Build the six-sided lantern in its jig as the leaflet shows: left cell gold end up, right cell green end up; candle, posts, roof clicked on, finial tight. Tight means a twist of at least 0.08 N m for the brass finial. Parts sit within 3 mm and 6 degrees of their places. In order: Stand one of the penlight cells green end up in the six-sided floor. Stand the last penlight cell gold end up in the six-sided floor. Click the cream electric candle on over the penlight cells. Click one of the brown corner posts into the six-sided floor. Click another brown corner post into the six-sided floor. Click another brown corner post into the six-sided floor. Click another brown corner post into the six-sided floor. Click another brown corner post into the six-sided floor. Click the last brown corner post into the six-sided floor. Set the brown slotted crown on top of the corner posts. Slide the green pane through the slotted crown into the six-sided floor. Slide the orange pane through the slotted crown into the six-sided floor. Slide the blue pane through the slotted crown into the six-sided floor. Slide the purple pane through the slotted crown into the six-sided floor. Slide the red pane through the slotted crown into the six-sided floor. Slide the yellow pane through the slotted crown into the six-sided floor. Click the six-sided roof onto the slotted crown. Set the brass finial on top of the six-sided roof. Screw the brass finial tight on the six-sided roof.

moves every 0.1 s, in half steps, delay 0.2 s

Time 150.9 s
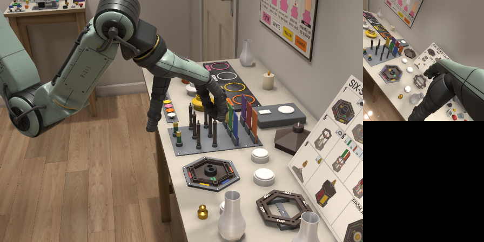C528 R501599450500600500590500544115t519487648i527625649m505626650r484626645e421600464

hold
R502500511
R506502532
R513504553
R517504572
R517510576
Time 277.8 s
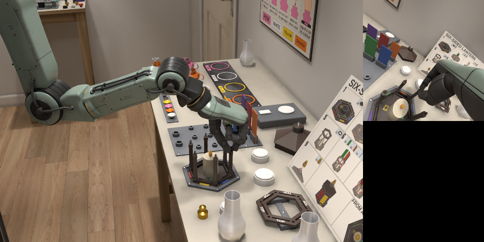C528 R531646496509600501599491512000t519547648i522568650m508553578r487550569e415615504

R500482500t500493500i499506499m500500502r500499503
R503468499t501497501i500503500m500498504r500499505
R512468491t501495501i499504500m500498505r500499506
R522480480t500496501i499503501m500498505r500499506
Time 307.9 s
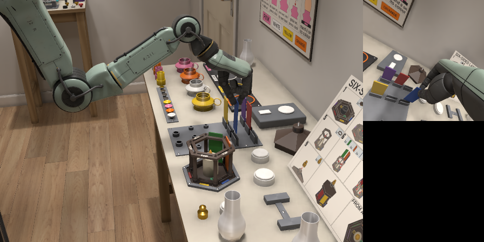C528 R538631539508600500599492493000t520548648i522565650m508553582r487548573e427611515

R484454445497540501500i501492497m500500497r500501497
R482464432497538501500
R480474420498538499500m500501498r500501497
R477480411498540499500
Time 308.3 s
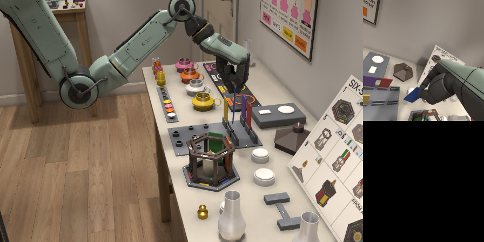C528 R535619529508600497593491465000t520548648i522565650m508553578r487550570e431610517

R476482408498540499500
R475482410498538499500t501508498i501493498r500501499
R477484411497538501500
R479492418497540501500
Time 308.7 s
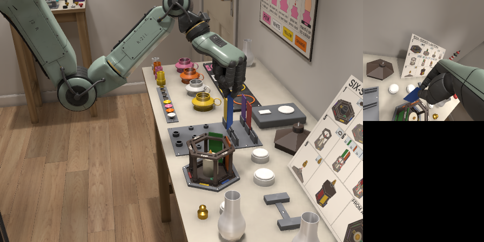C528 R530614510508600495579490440000t520548648i522565650m508554576r487550568e431610515

R483506430498540499500
R489524449498534499500
R493540472497526501500
R495538490497516501500
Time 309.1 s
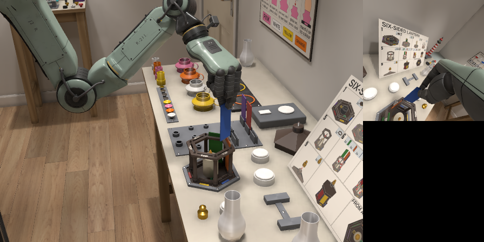C528 R526614494507599492559490420000t520548648i522565650m508554576r487551567e432610512

hold
R500504500
hold
hold
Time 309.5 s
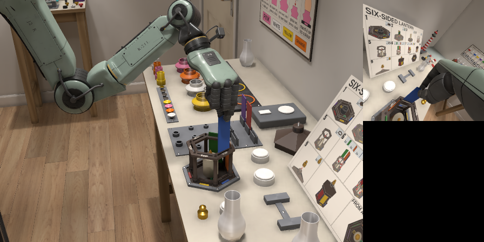C528 R525620492505599491551489414000t520548648i522565650m508554576r487551567e430611512

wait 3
R497502501498500499500
R496506501497500497500
R496508501
R497508501
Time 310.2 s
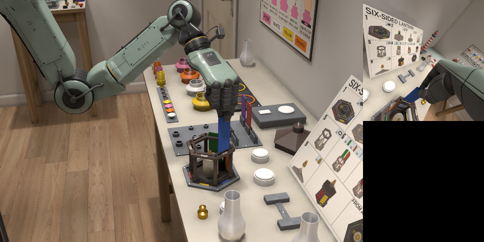C528 R525620492506599490551489415000t520548648i522565650m508554576r487551567e430611512

R500510500
R502510501
hold
hold
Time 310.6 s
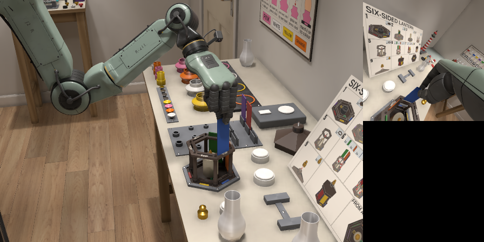C528 R525622492507599489551487415000t520548648i522565650m508554576r487551567e428611512

R498500499
hold
R500500500
hold
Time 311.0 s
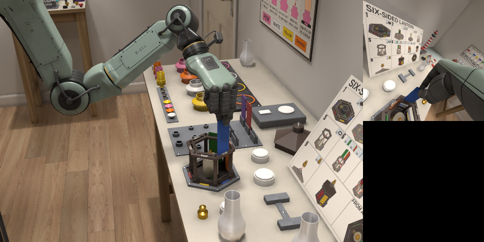C528 R525623492507599489551487415000t520548648i522565650m508554576r487551567e427612511

R500512500
R500532500
R500552500
R500566500
R498564499
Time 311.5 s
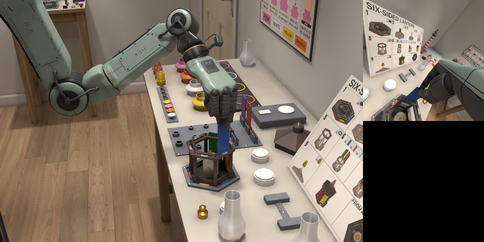C528 R525626492507599489551487415000t520548648i522565650m508554576r487551567e426612511

R498552499
R500536500
R499526502
R499518502
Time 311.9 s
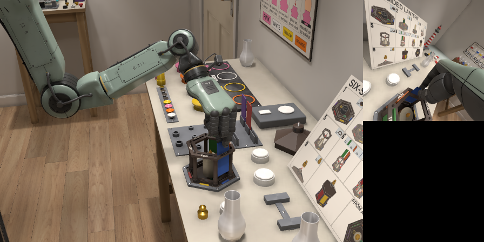C528 R525639491507599489551487415000t520548648i522565650m508554576r487551567e421613511

hold
hold
hold
hold
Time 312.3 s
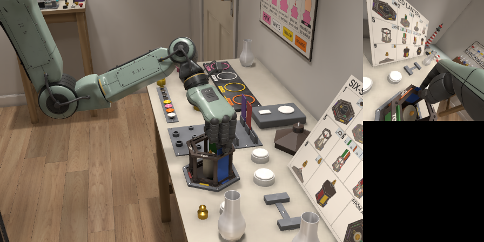C528 R525643492507599489551487415000t520548648i522565650m508554576r487551567e420614510

hold
R500500500t501504499i501496499
Rt500501500i500499500
R500502500t500499500i500501500
hold
Rt500499500i500501500
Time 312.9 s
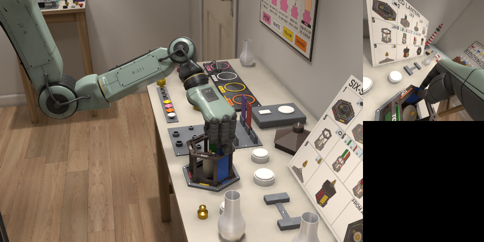C528 R525643492507599489551487415000t520547649i522566651m508554576r487551567e420614510

Rt500498500
Rt500493500i499505499m500500501r500500501
R500498500t500491500i499507499m500501504r500498506
R500480500500498500500t500490501i499505500m500498508r500497509
R502462505500494500500t500495500m500499505r500498509
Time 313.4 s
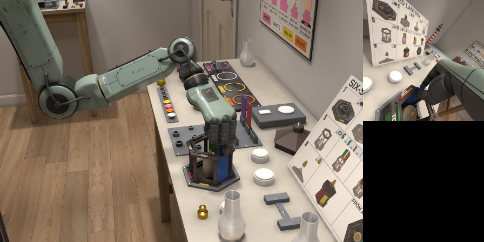C528 R525644492507599489551487415000t520544648i522569650m508554577r487551567e420614510

R508466524502486501500t500500501m499499507r500499506
R514480550504478499500t500502500m499500506r500500504
R522490574504470499500m500499505
R528496593504466499500m500500502
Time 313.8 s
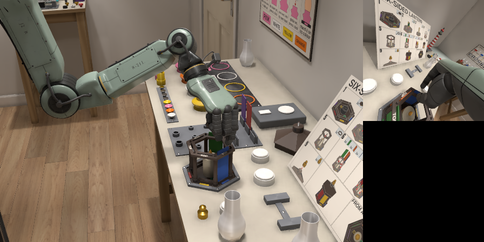C528 R526637496507599491557488419006t520538649i521573650m508553585r487548578e421613511

R530500600506464500500m500500501
R530500600506462500500m500500501
R530500600506462500500
R532500601507462498500
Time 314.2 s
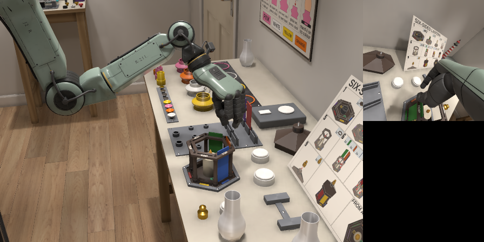C528 R532637516509600496576491436004t520539649i521573650m508552589r487548579e423613514

R532498601509462499500
R532498601509462499500
R532500601507464498500
R532500601506464500500
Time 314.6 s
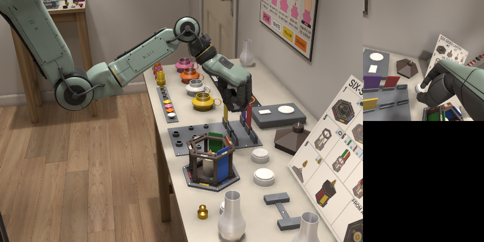C528 R539636538509600503591493460004t520540649i521573650m508552589r487548579e427611517

R530500598508462501500
R530502594509464499500
R524512570507470498500
R515522546507476498500
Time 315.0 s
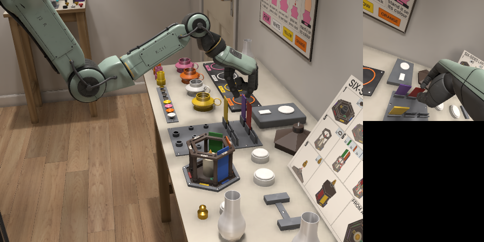C528 R546637561507599510599495486004t520540649i521573650m508552589r487548579e434608522

R507532522504486499500
R502538505
R501526498
R499510497
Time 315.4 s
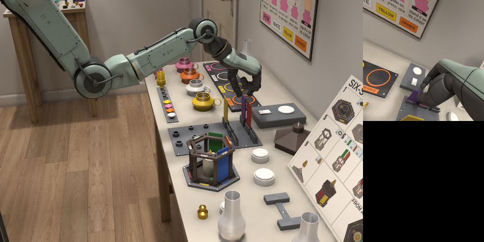C528 R548641570505599513600495501004t520540649i521573650m508552589r487548579e438606524

hold
hold
hold
hold
Rt500502500i500498500
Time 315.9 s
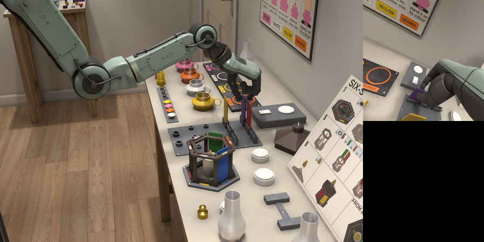C528 R548644570505599514600495501004t520540649i521573650m508552589r487548579e437607524

Rt500505500i501495500
Ri501495500
Rt500505500i501494500
Rt500504500i501495500
Rt500504500i501495500
R500496500t500505500i500496500
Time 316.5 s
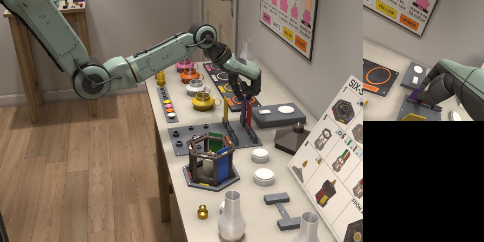C528 R548644570505599514600495501000t520544649i522568650m508552589r487548579e437607524

R500478500t500503499i500496499
R500458500t501507497i501492497m500500497r500500497
R499440497500508500500t501508496i502490496m500500496r500500496
R493434489500516500500i502492497
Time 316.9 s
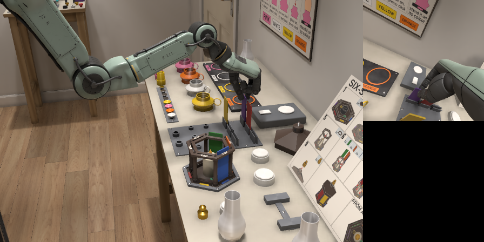C528 R548643570505599514600495501000t520547649i522565651m508552589r487548579e437607524

R479442469498524499500t501510497i501491497m500500496r500500497
R463454448498532499500m500500496r500500497
R451464429500536500500m500500496r500500497
R446472419500536500500m500500496r500501497
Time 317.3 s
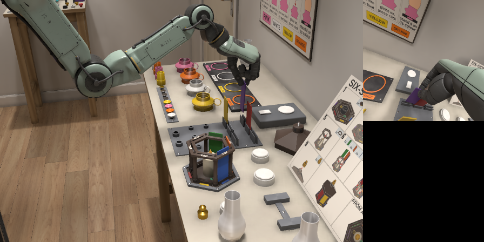C528 R546629566508599513599494490000t520547648i523564650m508552585r487548575e438606525

R445476416498534499500m500500496r500501497
R445478416497536501500
R445478416497536501500i502490497m500501497r500501497
R445478416497536501500
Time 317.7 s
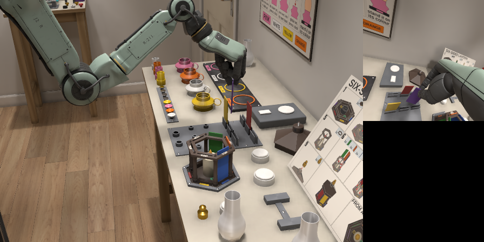C528 R535622549512599511593492464000t520547648i522564650m508552579r487549571e429610521

R443476416497536501500
R443476416497536501500m500501499r500502499
R447478417497536501500
R449480422497534501500
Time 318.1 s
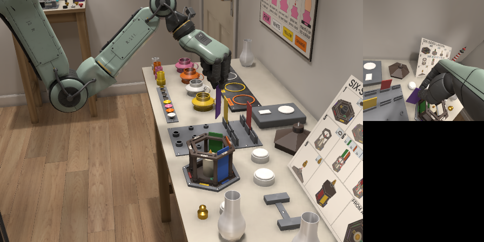C528 R523617531515599507580492440000t520547648i523564651m508553577r487550568e422613517

R456496433497534501500
R466516447497532501500
R479532469497526501500
R491540488497518501500
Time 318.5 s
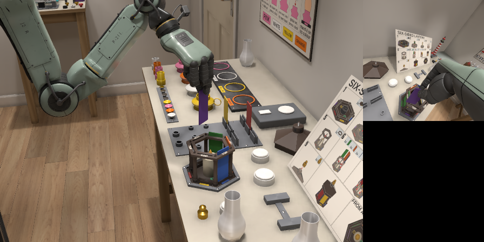C528 R512613514517599503561492421000t520547648i523564651m508554576r487552568e417614514

R499526497
hold
R500502500
hold
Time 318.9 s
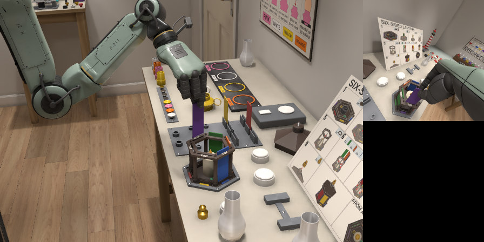C528 R510620510516599499550491414000t520547648i523564651m508554576r487552568e413615512

hold
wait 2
R498502499497502497500
R496504501496502494500
R496508501497502497500
